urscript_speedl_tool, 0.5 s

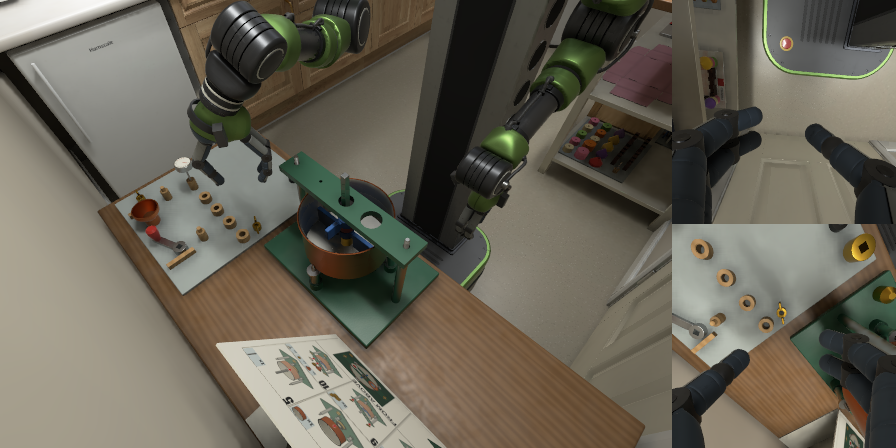R -191 458 462, 0 100 0, 98 0 19, 59, tips 0 -38 145, 12 37 147, -12 37 147. L 295 702 518, 0 100 0, 72 0 69, 36, tips 0 27 146, 12 -26 147, -12 -26 147. Base. Camera 1429, -3 80 60, 100 4 0

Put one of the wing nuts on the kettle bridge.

speedl(in_tool([0.002, -0.002, 0.171, 0.00, 0.00, 0.00]), a=5) # right
rq_move(136) # right
set_thumb([0.000, 0.000, 0.000]) # right
set_index([0.000, 0.000, 0.000]) # right
set_middle([0.000, 0.000, 0.000]) # right
speedl(in_tool([0.000, 0.000, 0.000, 0.00, 0.00, 0.00]), a=5) # left
rq_move(181) # left
set_thumb([0.000, 0.000, 0.000]) # left
set_index([0.000, 0.000, 0.000]) # left
set_middle([0.000, 0.000, 0.000]) # left
set_base([0.000, 0.000, 0.000])
